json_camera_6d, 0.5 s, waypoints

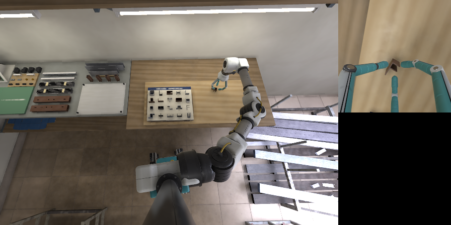R 398 -210 1220, 1 36 93, -22 91 -35, 34, tips 0 -23 200, 20 12 200, -20 12 200. Base. Camera 1975, -1 -36 -93
{"arm": {"position": [0.398, -0.210, 1.220], "rotation": [0.975, 0.204, -0.085, -0.221, 0.910, -0.351], "gripper": 0.034, "thumb": [0.000, -0.023, 0.200], "index": [0.020, 0.012, 0.200], "middle": [-0.020, 0.012, 0.200]}, "base": [0.000, 0.000, 0.000]}

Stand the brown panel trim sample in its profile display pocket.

{"arm": {"position": [0.397, -0.201, 1.244], "rotation": [0.975, 0.204, -0.083, -0.221, 0.909, -0.353], "gripper": 0.034, "thumb": [0.000, -0.023, 0.200], "index": [0.019, 0.011, 0.199], "middle": [-0.021, 0.012, 0.200]}, "base": [0.000, 0.000, 0.000]}
